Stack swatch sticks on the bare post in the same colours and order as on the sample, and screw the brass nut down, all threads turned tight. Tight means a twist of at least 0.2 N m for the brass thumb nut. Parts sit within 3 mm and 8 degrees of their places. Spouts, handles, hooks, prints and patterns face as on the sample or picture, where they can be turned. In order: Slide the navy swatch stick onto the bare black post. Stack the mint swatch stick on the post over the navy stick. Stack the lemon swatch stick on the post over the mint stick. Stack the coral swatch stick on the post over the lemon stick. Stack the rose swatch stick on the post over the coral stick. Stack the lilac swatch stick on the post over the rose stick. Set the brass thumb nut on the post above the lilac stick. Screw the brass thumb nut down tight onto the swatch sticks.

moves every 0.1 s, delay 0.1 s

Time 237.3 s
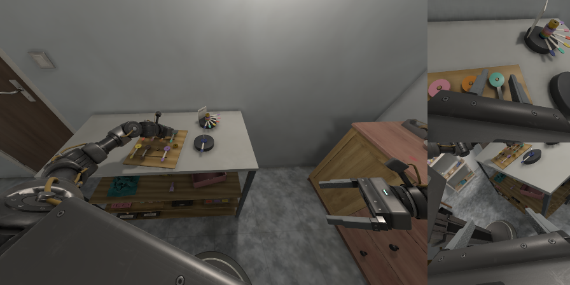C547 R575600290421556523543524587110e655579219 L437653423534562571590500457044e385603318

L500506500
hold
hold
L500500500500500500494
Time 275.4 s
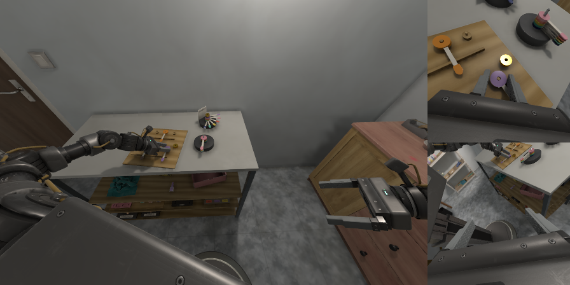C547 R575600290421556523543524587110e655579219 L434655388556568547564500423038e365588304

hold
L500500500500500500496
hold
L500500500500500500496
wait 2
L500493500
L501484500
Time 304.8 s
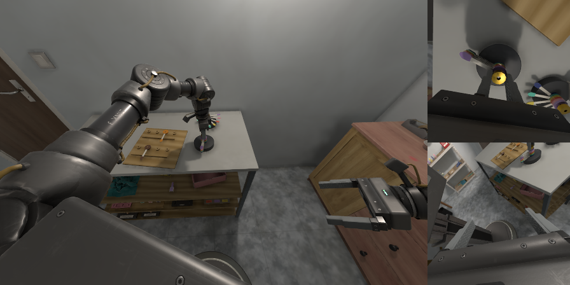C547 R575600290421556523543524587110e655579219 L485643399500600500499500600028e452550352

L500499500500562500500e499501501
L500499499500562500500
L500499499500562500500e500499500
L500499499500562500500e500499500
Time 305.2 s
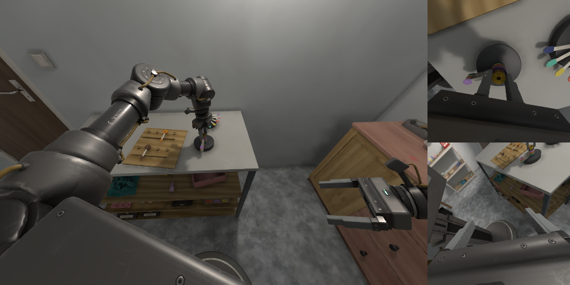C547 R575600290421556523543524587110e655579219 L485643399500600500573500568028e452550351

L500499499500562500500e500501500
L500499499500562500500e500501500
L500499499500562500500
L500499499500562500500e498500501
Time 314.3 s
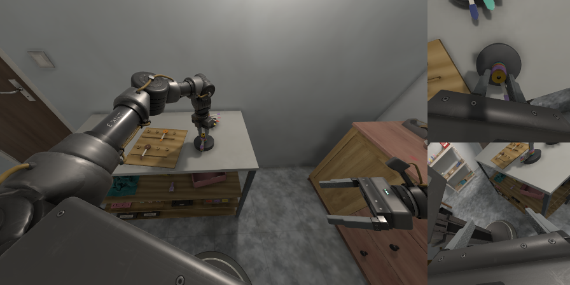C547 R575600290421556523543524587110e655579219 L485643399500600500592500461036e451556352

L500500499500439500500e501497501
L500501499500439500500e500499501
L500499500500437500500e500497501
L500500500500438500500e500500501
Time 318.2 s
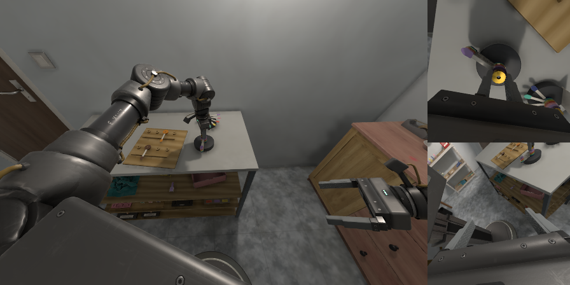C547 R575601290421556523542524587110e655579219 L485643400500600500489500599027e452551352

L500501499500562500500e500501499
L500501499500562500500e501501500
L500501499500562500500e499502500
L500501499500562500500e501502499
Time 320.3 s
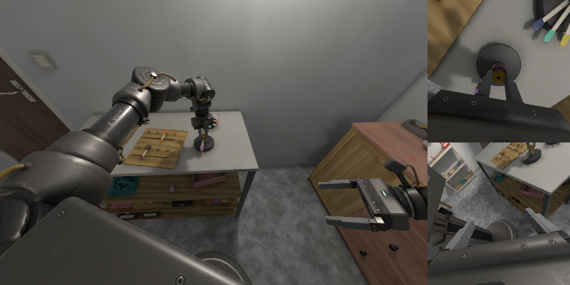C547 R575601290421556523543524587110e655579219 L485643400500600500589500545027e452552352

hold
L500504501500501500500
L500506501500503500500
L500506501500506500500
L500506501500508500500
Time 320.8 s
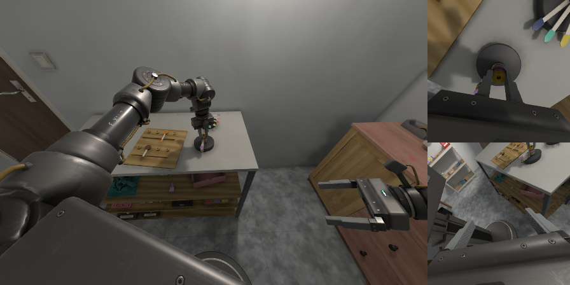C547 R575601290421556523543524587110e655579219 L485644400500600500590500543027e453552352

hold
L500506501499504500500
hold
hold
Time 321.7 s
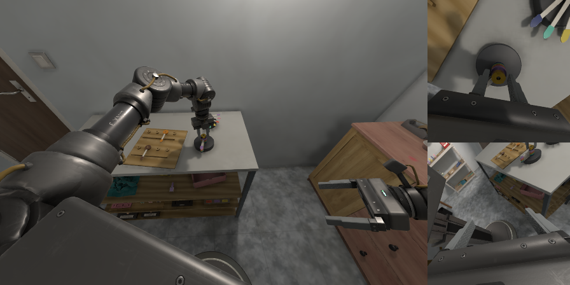C547 R575601290421556523543524587110e655579218 L485644400500600500592500538049e453552351

L499498499
L499498499
L500493500
L500485500
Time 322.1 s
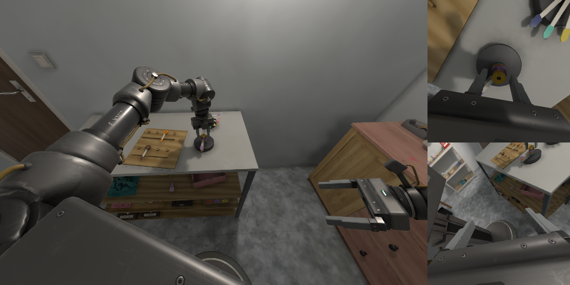C547 R575601290421556523543524587110e655579219 L485643400500600500593500538049e452551352

L500474496500499500500
L500465490
L501462480500499500500
L501465473
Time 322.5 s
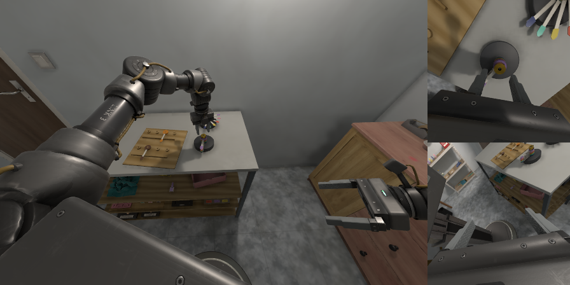C547 R575601290420556523542524587110e655579219 L485631396500600500592500539049e447543351

L501472472500499500500
L501480475e483480496
L501487481499499500500e489487497
L501492487
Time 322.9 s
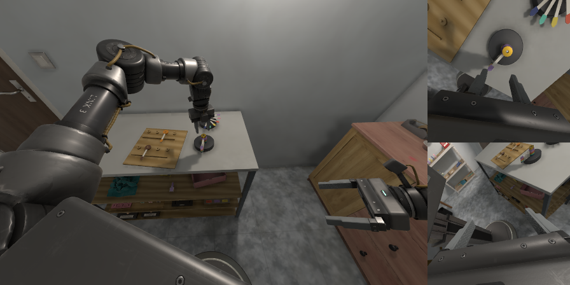C547 R575601290421556523543524587110e655579219 L486622386500600501592500540049e440535350

L501496494
hold
hold
hold
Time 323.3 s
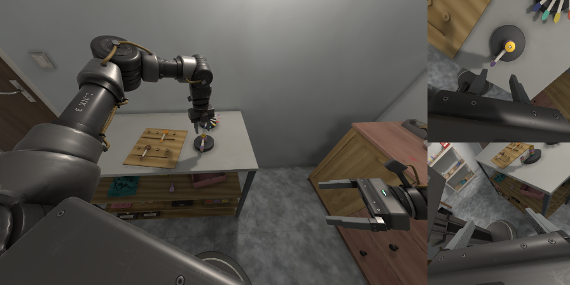C547 R575601290421556523543524587110e655579219 L486621385500600500592500540049e439534350

L500500499
hold
hold
hold
hold
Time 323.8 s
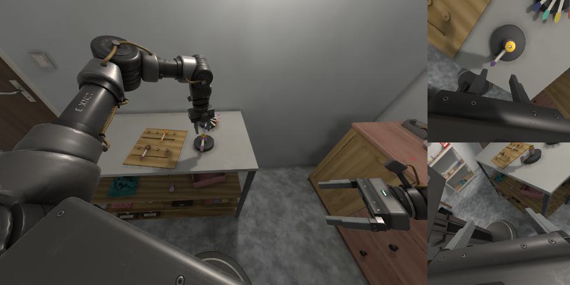C547 R575601290421556523543524587110e655579219 L486621385500600500592500540049e439534350

hold
hold
hold
hold
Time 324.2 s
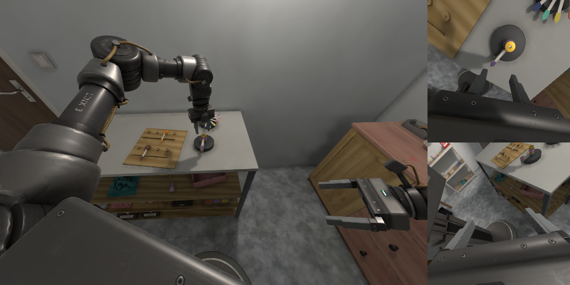C547 R575601290421556523543524587110e655579219 L486621385500600500592500540049e439534350

hold
hold
hold
hold
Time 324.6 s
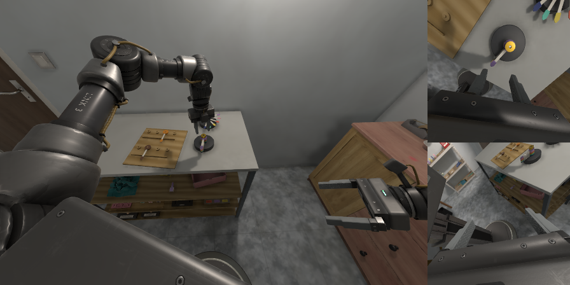C547 R575601290421556523543524587110e655579219 L486621385500600500592500540049e439534350

done
